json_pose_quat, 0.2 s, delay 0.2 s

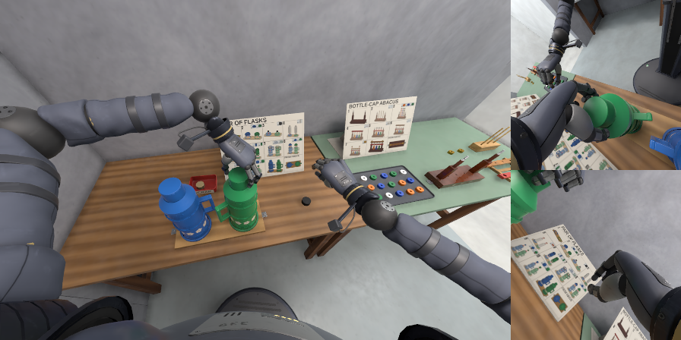R 526 -176 1036, 74 19 -65, 47 54 70, 1, tips 15 35 124, 16 59 125, 6 44 74, -10 40 66, -21 39 60. L 450 80 1072, 4 10 -99, 35 93 11, 69, tips 15 -5 124, 24 -88 125, 6 -89 125, -10 -41 66, -21 -39 60. Base. Camera 128 6 1481, 65 5 -75, 7 -100 0
{"right": {"position": [0.526, -0.176, 1.036], "rotation": [0.322, 0.396, 0.817, 0.270], "gripper": 0.001, "thumb": [0.015, 0.035, 0.124], "index": [0.016, 0.059, 0.125], "middle": [0.006, 0.044, 0.074], "ring": [-0.010, 0.040, 0.066], "little": [-0.021, 0.039, 0.060]}, "left": {"position": [0.450, 0.080, 1.072], "rotation": [0.010, 0.178, 0.983, 0.052], "gripper": 0.069, "thumb": [0.015, -0.005, 0.124], "index": [0.024, -0.088, 0.125], "middle": [0.006, -0.089, 0.125], "ring": [-0.010, -0.041, 0.066], "little": [-0.021, -0.039, 0.060]}, "base": [0.000, 0.000, 0.000]}

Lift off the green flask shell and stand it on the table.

{"right": {"position": [0.526, -0.177, 1.036], "index": [0.016, 0.059, 0.126], "middle": [0.006, 0.043, 0.074], "little": [-0.021, 0.039, 0.059]}, "left": {"rotation": [0.031, 0.609, 0.791, 0.041], "ring": [-0.010, -0.041, 0.065]}}
